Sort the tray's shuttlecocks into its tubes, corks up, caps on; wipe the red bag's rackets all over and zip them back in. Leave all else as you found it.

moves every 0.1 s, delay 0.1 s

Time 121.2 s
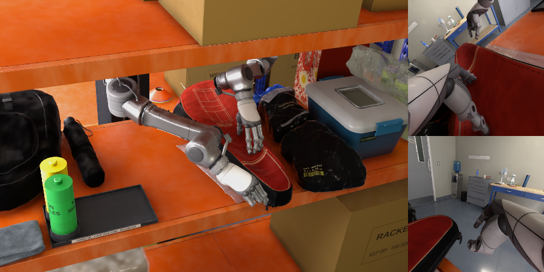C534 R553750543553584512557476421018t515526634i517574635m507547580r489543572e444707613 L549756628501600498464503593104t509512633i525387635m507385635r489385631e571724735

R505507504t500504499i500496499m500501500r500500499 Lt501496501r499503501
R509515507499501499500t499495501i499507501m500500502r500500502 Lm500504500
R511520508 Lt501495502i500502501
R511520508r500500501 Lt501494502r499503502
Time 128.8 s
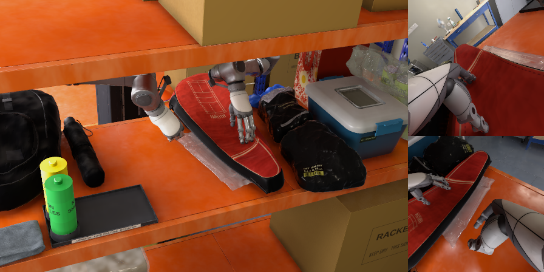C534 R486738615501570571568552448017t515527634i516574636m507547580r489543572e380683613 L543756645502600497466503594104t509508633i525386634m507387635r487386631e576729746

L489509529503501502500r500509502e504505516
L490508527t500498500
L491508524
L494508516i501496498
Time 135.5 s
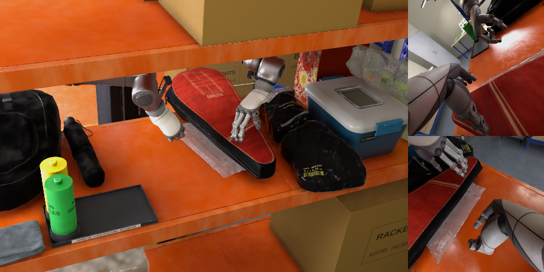C534 R486738615501571571568552447017t515527634i516574636m507547580r489543572e380683613 L548737614504599485570508571104t509510633i525388635m507387635r489387631e572704726

L506497478498516497500
L505497483498513498500
L503498492498508499500
L501499499
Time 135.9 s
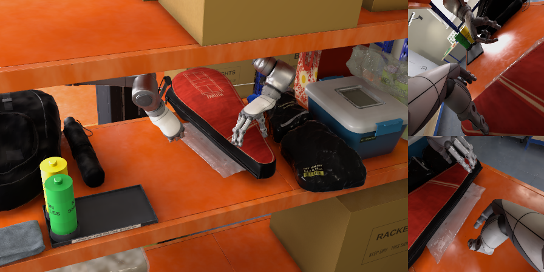C534 R486738615501571571568552448017t515527634i516574636m507547580r489543572e380683613 L550736605503598482584507554104t509510633i525388635m507387635r489387631e560697712

hold
hold
hold
hold
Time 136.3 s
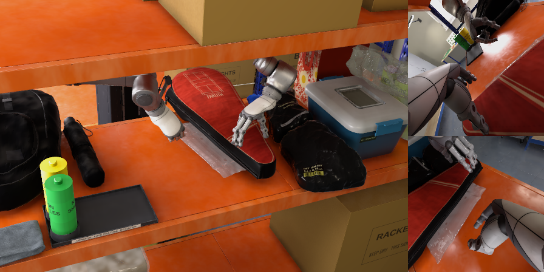C534 R486738615501571571568552448017t515527634i516574636m507547580r489543572e380683613 L550736605503598481584508553104t509510633i525388635m507387635r489387631e559696711

Lt500501500i500497499
Lt499508497i500489495m500494498r500497499
Lt498517492i500481490m500486492r500491495
Lt497524485i500474480m500477484r500483489
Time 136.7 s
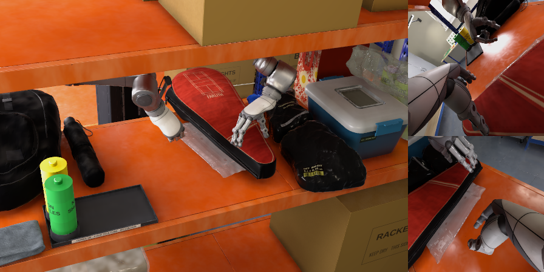C534 R486738615501571571568552448017t515527634i516574636m507547580r489543572e380683613 L550736605503598482584507553104t508515631i525383633m507384634r489385631e559696711

Lt498521486i500478481m500479483r500475481
Li500488487m499487488r500482485
Lt500505495i500495493m499492492
Lt500502497r500495495
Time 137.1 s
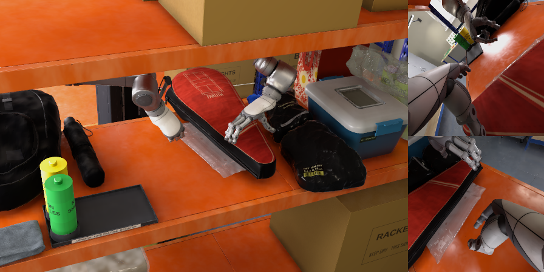C534 R486738615501571571568552448017t515527634i516574636m507547580r489543572e380683613 L550736605503598482584507553104t506537617i525359614m506361616r488361612e559697711

hold
L504502503t500499501i500506506m500505505r500504504
L511508503t500495503i500509509m500509508r500509508
L513515504500499500500t501493507i500512511m500512511r500512511
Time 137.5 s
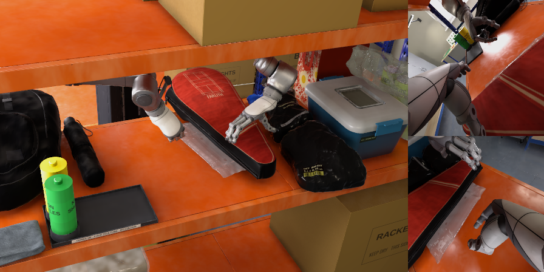C534 R486738615501571571568552448017t515527634i516574636m507547580r489543572e380683613 L552737605503598481584507553104t506538615i525361615m506360616r489361612e559697711

L510521503t501489509i500505504m500505504r500505504
L505524503t500496505i500505504m500505504r500504504
L500524503t500498503
L499522503t500497502i500502501m500501500r500502502
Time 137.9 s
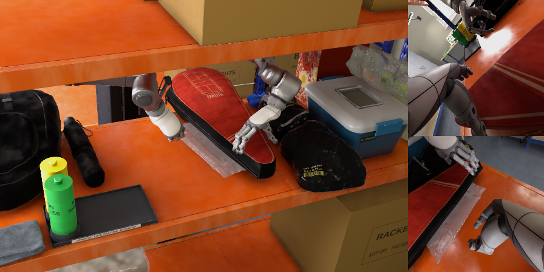C534 R486738615501571571568552448017t515527634i516574636m507547580r489543572e380683613 L555747605503598482584507554104t506529624i525370623m506369623r489369620e557700710

L499519502t499488506i500507503m500504501
L499514502t500499500i500501500m500501501
Lt499497501i500503501r500503502
Lt500504498i500503504m500505505r500506504
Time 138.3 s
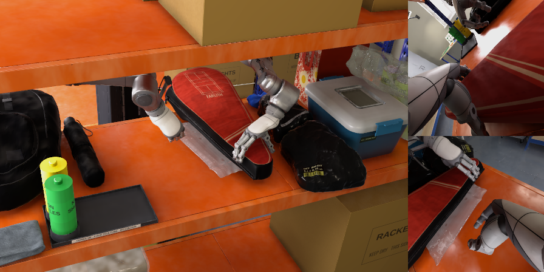C534 R486738615501571571568552448017t515527634i516574636m507547580r489543572e380683613 L555754605503598482584507554104t507524627i525374625m506372625r489371621e556704710

Lt500503498i500497499m500499500r500500499
L500499503t499496501i500501500m500501500r500501501
Lt500488504i500505501m500502500r500504503
Lt500491503i500504502m500503501
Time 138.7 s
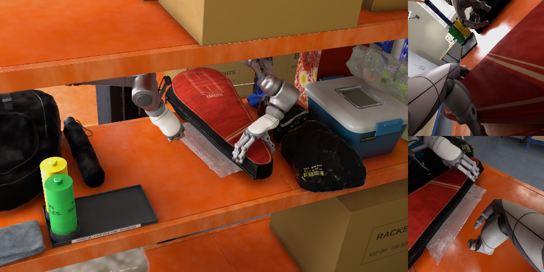C534 R486738615501571571568552448017t515527634i516574636m507547580r489543572e380683613 L555754605503598482584507554104t507524627i525374626m506373626r489373623e556705710

Lt499486505i500507503m500505502
Lt499471506i499516505m500509502r500502501
Lt500458505i499523506m500513503
Lt500460501i499524507m500513504r500502501
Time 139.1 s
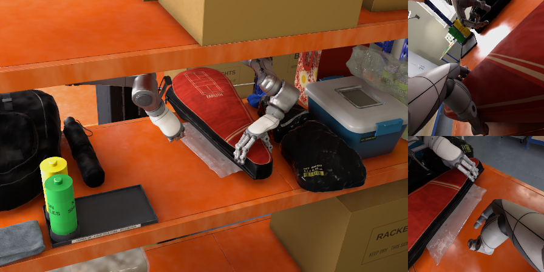C534 R486738615501571571568552448017t515527634i516574636m507547580r489543572e380683613 L556754605503598482584507554104t510505633i525383629m506382629r489379627e556705710

Lt499469499r500504502
Lt499472498i498521506m500512505r500505503
Lt498475498i499519504m500511504r500507504
Lt499473499i499521504m500513503r500509503
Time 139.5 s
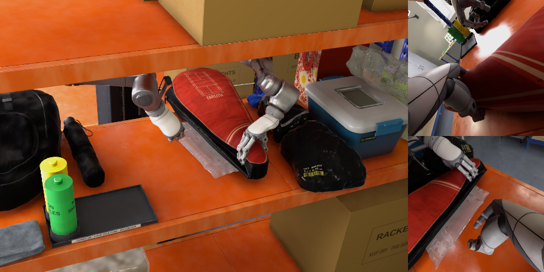C534 R486738615501571571568552448017t515527634i516574636m507547580r489543572e380683613 L555754605504598482584507554067t513481635i525401636m506394634r489383629e555704710

L499498503t498476498i499517502m500510501r500511501
L499497503t501471491i499523497m500516499r500511500
Lt501472489r500512500
L500497502t500472490r500511501
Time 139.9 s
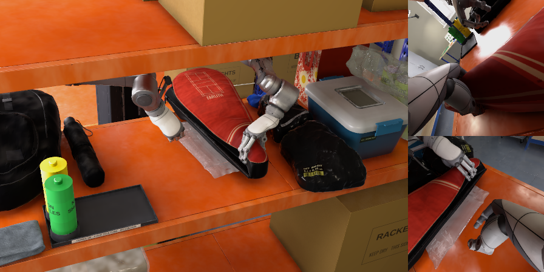C534 R486738615501571571568552448017t515527634i516574636m507547580r489543572e380683613 L555754605504598482584507554055t514477636i524408638m506403635r489394631e556704710

L500496502t504461484i498531493m500524497r500512501
Lt504461485i498531493r500508501
L499496503t504459484m500522496r500507501
L499496503t505457484i498529493m501521496r500507500
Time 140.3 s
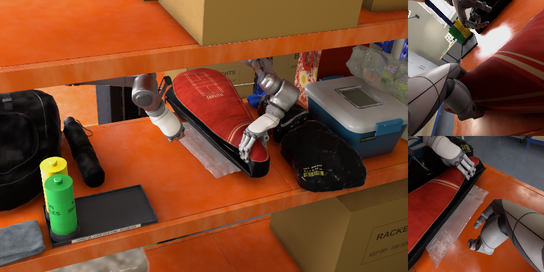C534 R486738615501571571568552448017t515527634i516574636m507547580r489543572e380683613 L555753605504598482584507554052t514480634i525413636m505409635r489401631e556704710

L499496503t505455484i498530493m501522496
L499496503t505455483
L499495503t505454482i498530492m500522495r499507500
L499495502t505453482i498530492m500522495r499507500
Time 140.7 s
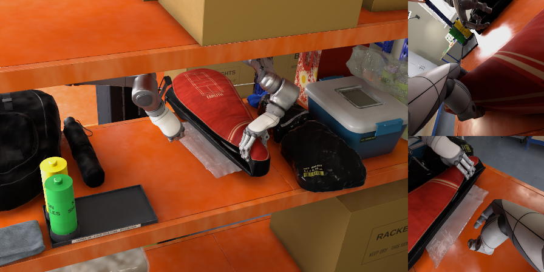C534 R486738615501571571568552448017t515527634i516574636m507547580r489543572e380683613 L555752605503598482584507554050t514480634i525415636m506411636r490403631e556704710

L499496502t505454482
L499496502t505454482m501522495r499507500
L500496503t505455482i496528492r500507500
L500497503t505458483i497525493m501521495r500507500
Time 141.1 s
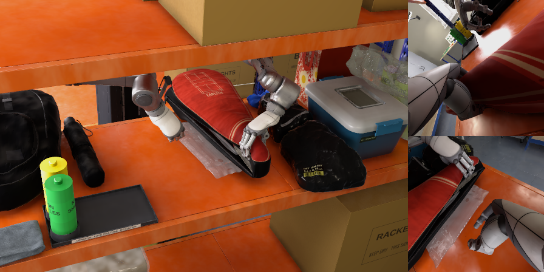C534 R486738615501571571568552448017t515527634i516574636m507547580r489543572e380683613 L555751605503598482584508554029t516469632i525428633m506420635r489407631e556703710

L500497502t504463484i498520494m499517496r500507500
L500496502t504464484m499517496r500507499e497493496
L499496502t504463483i498519494m499517496r500507499
L499496503t504463482i499519493m500516495r500507499
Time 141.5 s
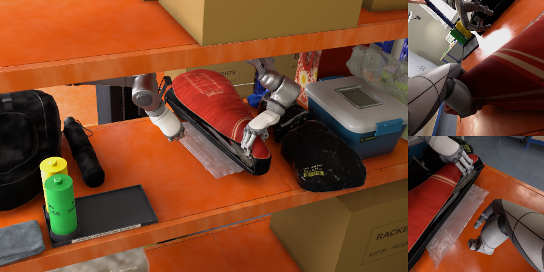C534 R486738615501571571568552448017t515527634i516574636m507547580r489543572e380683613 L555750605503598482584507554019t516465632i524433633m506426634r489414631e557702710

L499496503t504464482i499518494m500515495r500506500
L500496502t503470485i499515495m500511496r500505500
L499496502t502474489i498512497m499509498
Lt502477491i499509498
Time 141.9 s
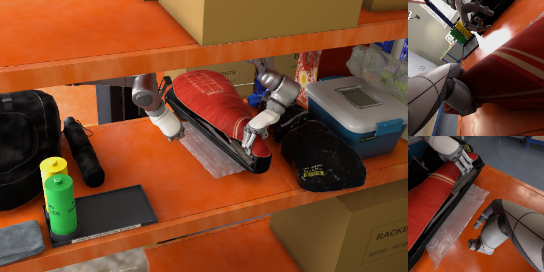C534 R486738615501571571568552448017t515527634i516574636m507547580r489543572e380683613 L555749605503598482584507554009t517461632i524438632m507432634r489418631e557701710

Lt501481494i499506499m499507499
Lt501485495i500504499m500506498
Lt501488497i500503500m500505499r499502500
Lt501485495i500505499m500506498
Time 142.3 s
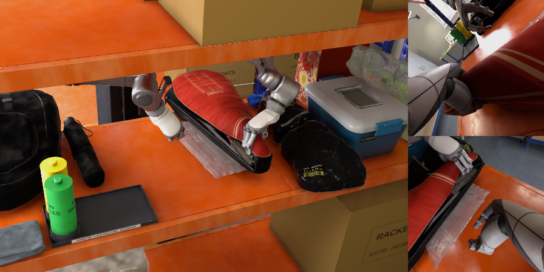C534 R486738615501571571568552448017t515527634i516574636m507547580r489543572e380683613 L555749605504598482584507554014t516465633i524436634m507432635r489419631e557701710

Lt502482495
Lt502480494i499508498m500508498r500503500
Lt502479493i499509497
Lt502477492m499508497
Lt502476492i499509497r500503499
Lt502476492i499509497m499508497r500504499
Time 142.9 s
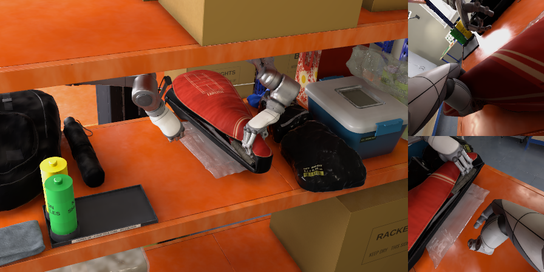C534 R486738615501571571568552448017t515527634i516574636m507547580r489543572e380683613 L555749605504598482584507554016t516466634i524436634m507432635r489420631e557701710

Lt502475491i499510497
Lt503475491m500508497
Lt503474490i499510497
L499498503t503473490i499510496
Lt503473489i499511496m499508497r500504500
